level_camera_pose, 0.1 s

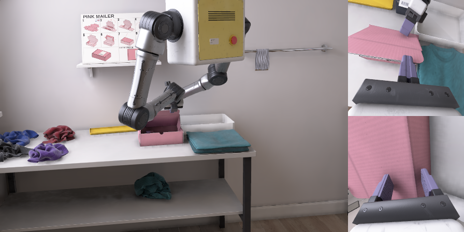R -58 500 2187, -21 68 -71, -11 70 70, 65. L -23 392 2020, -12 62 78, 99 -1 15, 0. Base. Camera 591, -1 21 98, 100 3 0
R486625797479568429489570570065 L494598755488562578599499515000 B500500500

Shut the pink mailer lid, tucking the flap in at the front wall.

R486625796479568430489570571065 L494601756488562578599500516000
